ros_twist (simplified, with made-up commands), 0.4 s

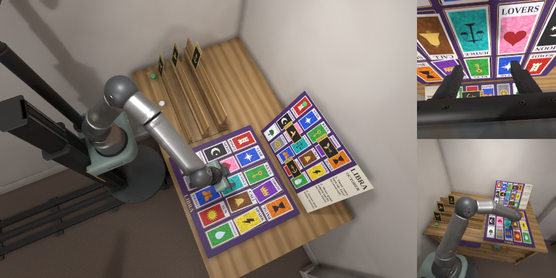R 469 -415 902, 52 0 -85, 0 100 0, 72. Camera 301 -595 1860, 16 35 -92, 91 -41 0

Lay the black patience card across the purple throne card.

twist: {linear: {x: -0.012, y: 0.231, z: 0.056}, angular: {x: 0.00, y: -0.05, z: -0.01}}
gripper: {position: 0.072}
